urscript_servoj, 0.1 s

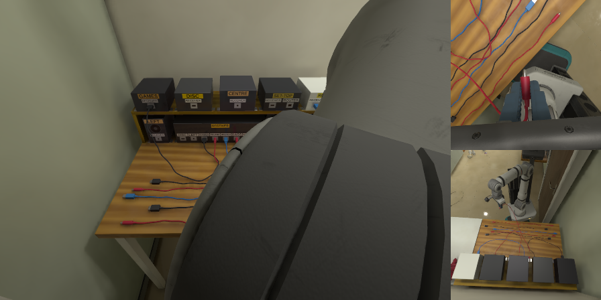R joints 55 -18 105 0 94 9, 216 -228 1117, -1 1 -100, -90 -44 1, 11. Torso joints 319. Base. Head -21 41. Camera 2 120 1359, 70 -27 -66, -36 -93 0
servoj([0.9664, -0.3162, 1.8289, -0.0040, 1.6390, 0.1536])
rq_move(229)
set_torso([0.319])
set_base([0.000, 0.000, 0.0000])
set_head([-0.3705, 0.7147])

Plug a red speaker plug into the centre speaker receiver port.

servoj([0.7727, -0.3212, 1.8306, -0.0018, 1.6081, 0.2206])
rq_move(255)
